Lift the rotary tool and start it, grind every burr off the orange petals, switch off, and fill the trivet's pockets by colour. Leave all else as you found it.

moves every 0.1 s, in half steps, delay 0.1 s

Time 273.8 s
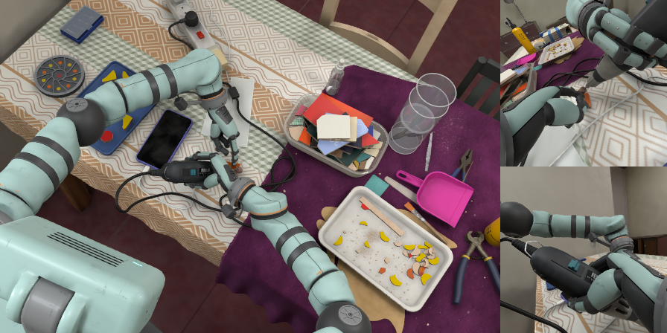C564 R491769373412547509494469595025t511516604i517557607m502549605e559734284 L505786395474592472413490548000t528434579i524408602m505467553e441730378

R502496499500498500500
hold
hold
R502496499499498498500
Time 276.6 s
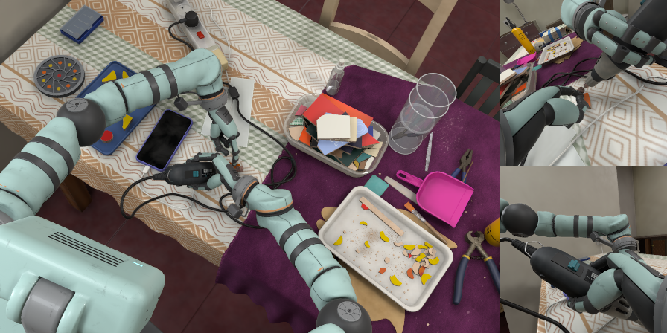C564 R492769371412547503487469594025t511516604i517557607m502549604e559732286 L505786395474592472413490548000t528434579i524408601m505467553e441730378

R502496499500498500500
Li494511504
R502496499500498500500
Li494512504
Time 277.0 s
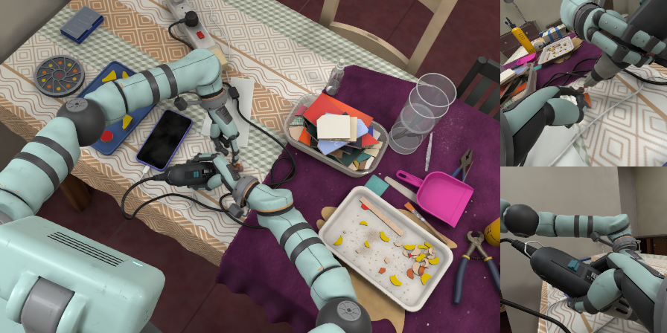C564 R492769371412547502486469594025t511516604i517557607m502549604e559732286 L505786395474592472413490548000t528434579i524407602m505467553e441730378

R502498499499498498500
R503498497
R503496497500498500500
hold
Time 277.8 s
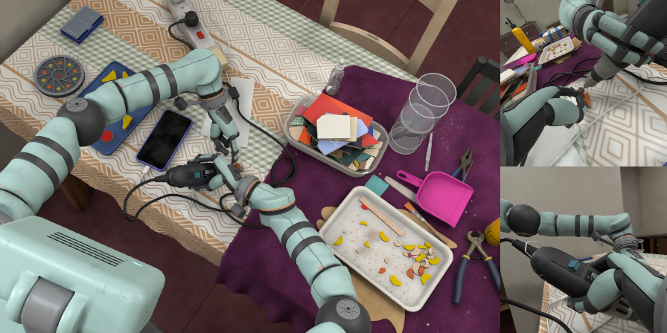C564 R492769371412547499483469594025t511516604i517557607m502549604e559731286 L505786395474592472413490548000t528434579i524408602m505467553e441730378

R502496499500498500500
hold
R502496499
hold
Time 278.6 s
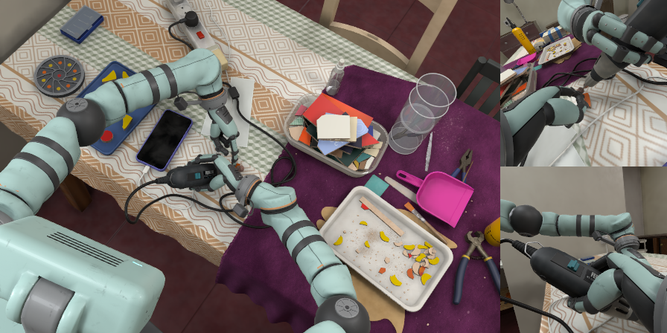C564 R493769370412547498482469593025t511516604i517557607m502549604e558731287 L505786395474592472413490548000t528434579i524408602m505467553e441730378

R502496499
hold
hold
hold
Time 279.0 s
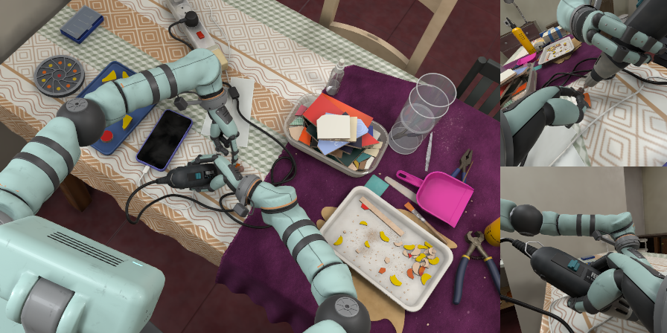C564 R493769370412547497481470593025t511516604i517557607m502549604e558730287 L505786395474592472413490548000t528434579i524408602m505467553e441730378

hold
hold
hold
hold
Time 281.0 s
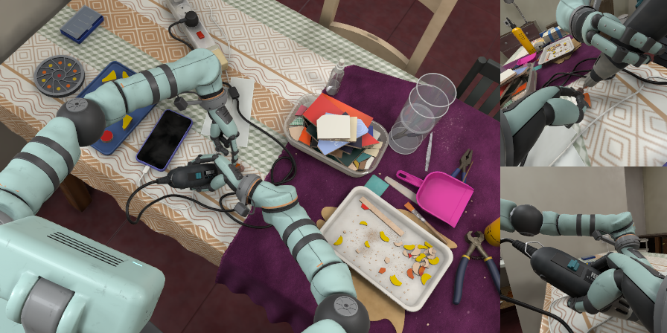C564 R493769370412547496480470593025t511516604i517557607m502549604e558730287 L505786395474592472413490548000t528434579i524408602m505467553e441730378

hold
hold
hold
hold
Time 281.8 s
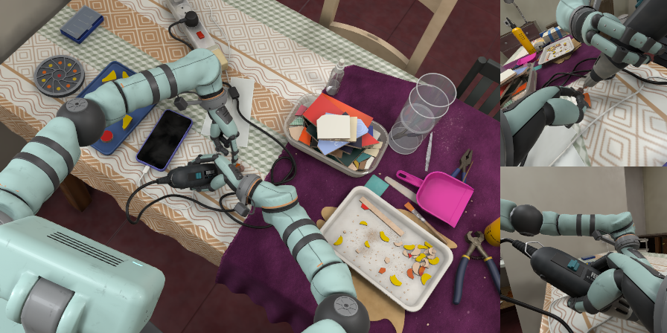C564 R493769370412547496480470593025t511516604i517557607m502549604e558730287 L505786395474592472413490548000t528434579i524408602m505467553e441730378

hold
hold
R501496502
Li494511503
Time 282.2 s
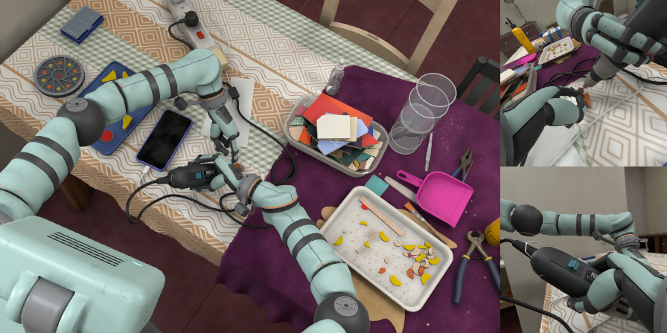C564 R493769370412547496480470593025t511516604i517557607m502549604e558730287 L505786395474592472413490548000t528434579i524408602m505467553e441730378

hold
hold
hold
hold
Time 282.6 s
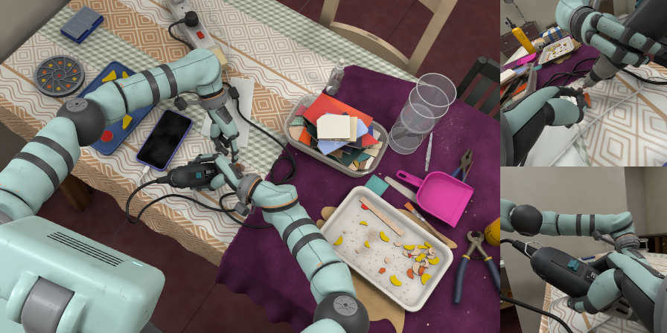C564 R493769371412547496480470593025t511516604i517557607m502549604e558730287 L505786395474592472413490548000t528434579i524408602m505467553e441730378

hold
hold
R502498499500498500500
hold
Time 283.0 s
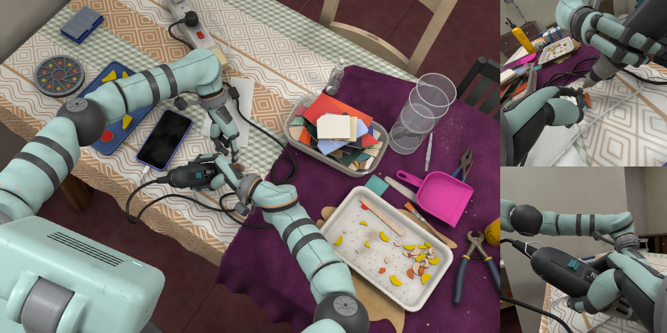C564 R493769371412547496480470593025t511516604i517557607m502549604e558730287 L505786395474592472413490548000t528434579i524408602m505467553e441730378

hold
hold
hold
hold
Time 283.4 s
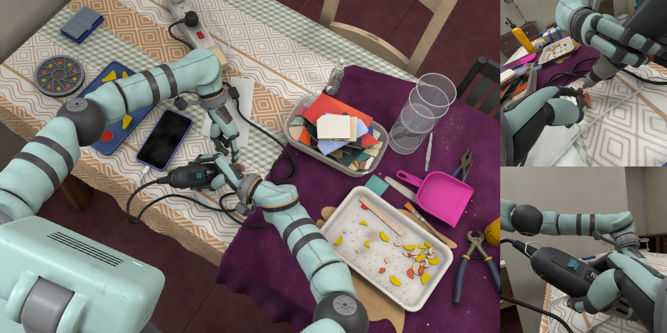C564 R493769371412547496479470593025t511516604i517557607m502549604e558731288 L505786395474592472413490548000t528434579i524408602m505467553e441730378

R502496499502498499500
hold
R502496499500498500500
hold
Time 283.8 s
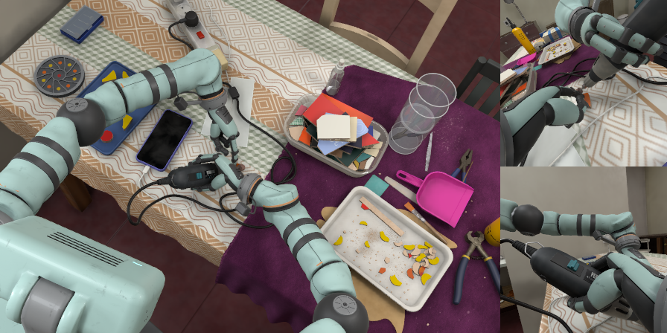C564 R493769371412547495479469593025t511516604i517557607m502549604e558730288 L505786395474592472413490548000t528434579i524408602m505467553e441730378

hold
hold
R502496499500498500500
hold
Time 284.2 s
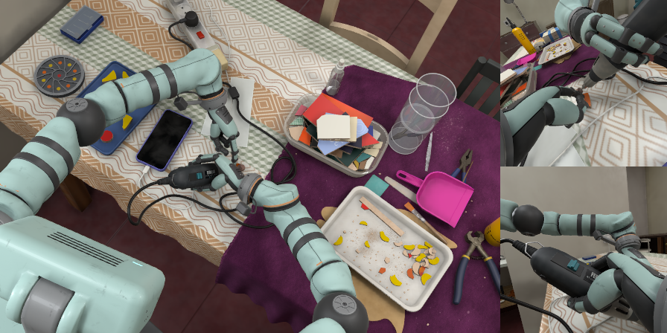C564 R493769370412547495478469593025t511516604i517557607m502549604e558730288 L505786395474592472413490548000t528434579i524408602m505467553e441730378

R502496499500498500500
hold
R502498499500498500500
Li493511502
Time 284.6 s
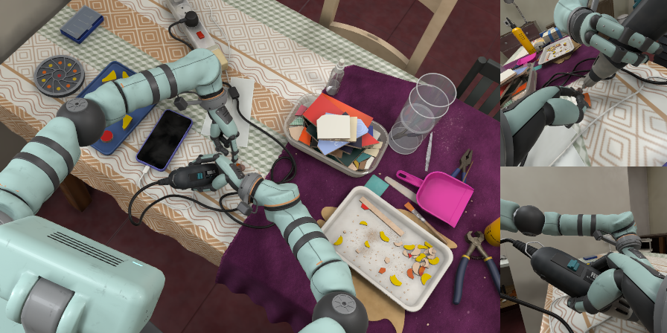C564 R494769370412547494477469592025t511516604i517557607m502549604e557730288 L505786395474592472413490548000t528434579i524408602m505467553e441730378

Rt502513498
R502496499500498500500
Li494513503
hold
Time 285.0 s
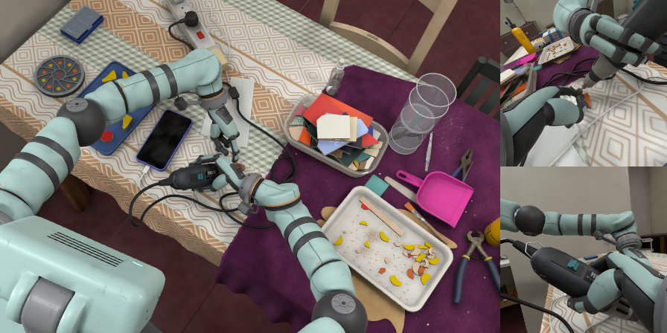C564 R494769370412547493476469592024t511516604i517557607m502549604e557730288 L505786395474592472413490548000t528434579i524408601m505467553e441730378

R502496499500498500500
hold
hold
R500496497500498500500
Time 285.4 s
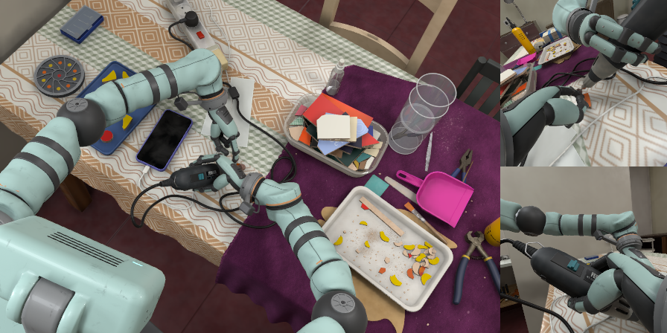C564 R494769370412547492475469592024t511516604i517557607m502549604e557730288 L505786395474592472413490548000t528434579i524408601m505467553e441730378

Li494512504
R502498499500498497500
Li494513504
R500496500500498500500 Li494511504
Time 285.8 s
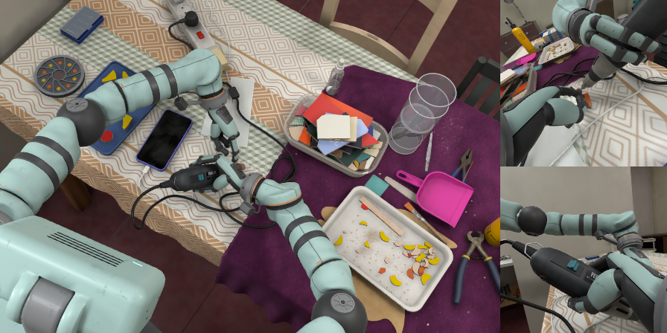C564 R494770370412547491474469592024t511516604i517557607m502549604e557730289 L505786395474592472413490548000t528434579i524408602m505467553e441730378

hold
hold
Li494510503
hold
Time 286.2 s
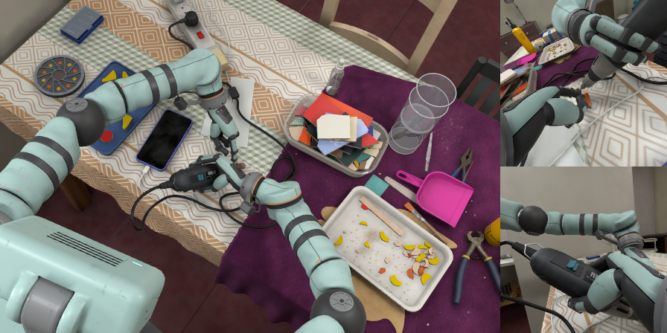C564 R494769370412547490474469591024t511516604i517557607m502549604e557730289 L505786396474592472413490548000t528434579i524408603m505467553e441730378

hold
R503496497500498500500
hold
R502496499500498500500
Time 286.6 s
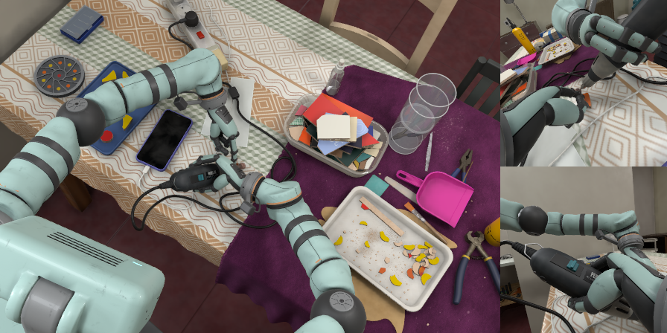C564 R494769369412547490473469591024t511516604i517557607m502549604e557730289 L505786396474592472413490548000t528434579i524408603m505467553e441730378

R502496499 Li494510502
R502496499500498500500
hold
R502496499500498500500
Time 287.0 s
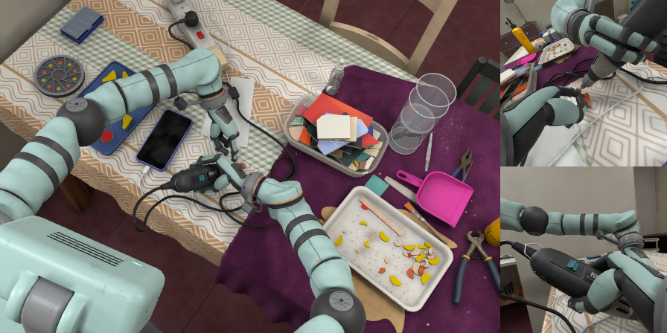C564 R494769369412547489472469591024t511516604i517557607m502549604e556730289 L505786395474592472413490548000t528434579i524408602m505467553e441730378

hold
R502496499500498500500
hold
R502496499502498499500
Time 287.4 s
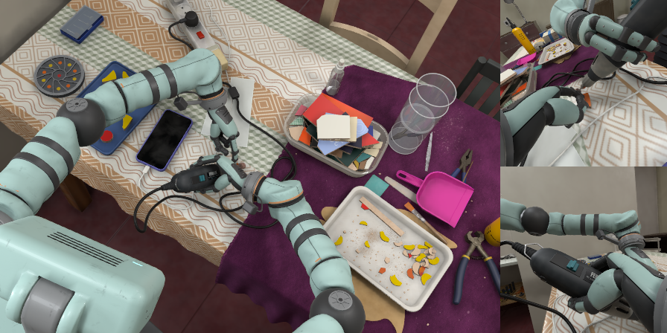C564 R495769369412547488471469591024t511516604i517557607m502549604e556730289 L505786395474592472413490548000t528434579i524408602m505467553e441730378

hold
R503496497500498500500
hold
R502496499499498498500
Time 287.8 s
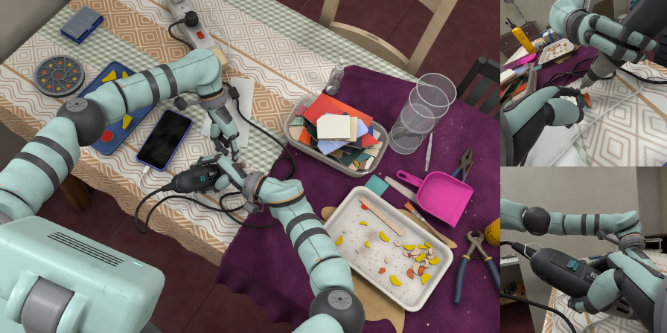C564 R495769369413547487470469590024t511516604i517557607m502549604e556730289 L505786395474592472413490548000t528434579i524408602m505467553e441730378

hold
R502498499500498500500
hold
R502496499500498500500
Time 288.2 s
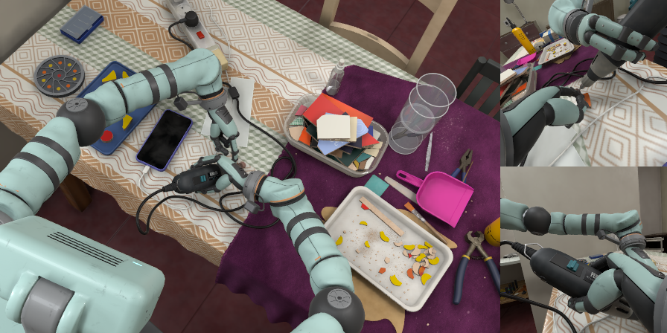C564 R495769369413547486469469590024t511516604i517557607m502549604e556729290 L505786395474592472413490548000t528434579i524408602m505467553e441730378

R502496499
R502496499500498500500
Li494510503
R502496499500498500500
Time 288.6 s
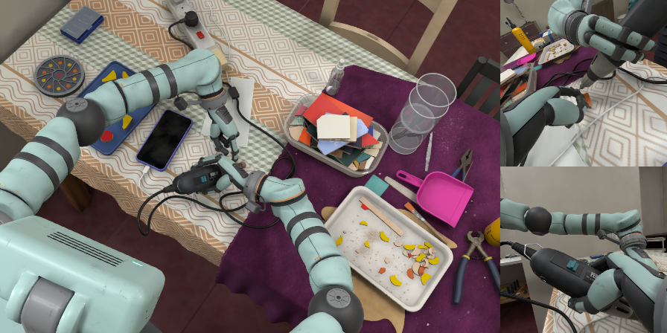C564 R495770369413547485468469590024t511516604i517557607m502549604e555729290 L505786395474592472413490548000t528434579i524408602m505467553e441730378

hold
R502498499500498500500
hold
R502496499500498500500
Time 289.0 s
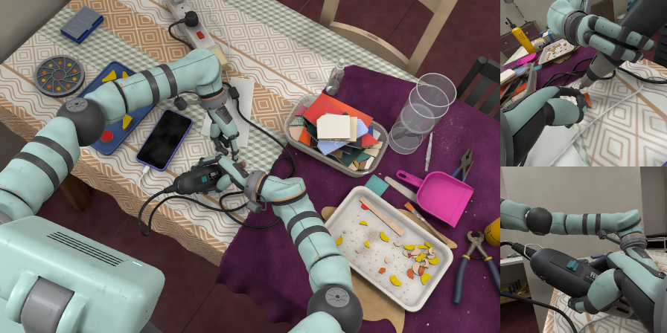C564 R495770368413547484467469589024t511516604i517557607m502549604e555729290 L505786395474592472413490548000t528434579i524408602m505467553e441730378

hold
hold
hold
hold
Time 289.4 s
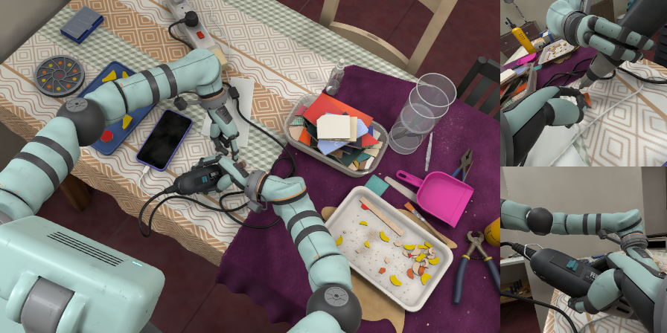C564 R496770368413547483466469589024t510516604i517557607m502549604e555729291 L505786395474592472413490548000t528434579i524408602m505467553e441730378

R502498499500498500500
hold
hold
hold
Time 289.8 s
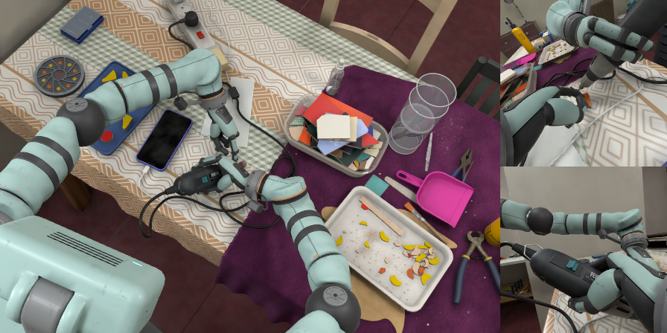C564 R496770368413547483466469589024t510516604i517557607m502549604e554729291 L505786395474592472413490548000t528434579i524408602m505467553e441730378

hold
hold
R502496499
Li494511504
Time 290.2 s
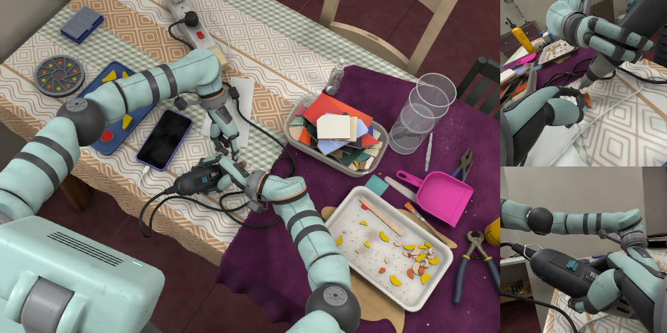C564 R496770368413547483466469589024t510516604i517557607m502549604e555729291 L505786395474592472413490548000t528434579i524408602m505467553e441730378

hold
hold
R502496499500498500500 Li494509503
hold
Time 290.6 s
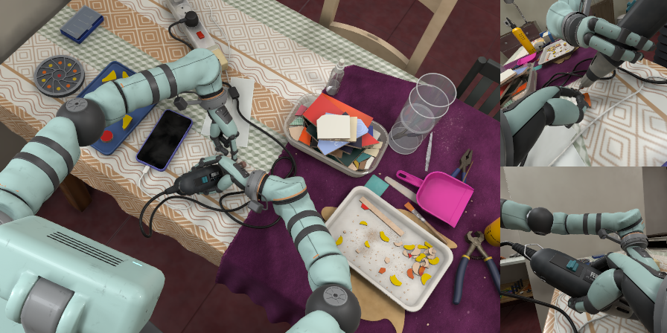C564 R496770368413547482466469589024t510516604i517557607m502549604e554729291 L505786396474592472413490548000t528434579i524408603m505467553e441730378

hold
Li494510503
hold
hold
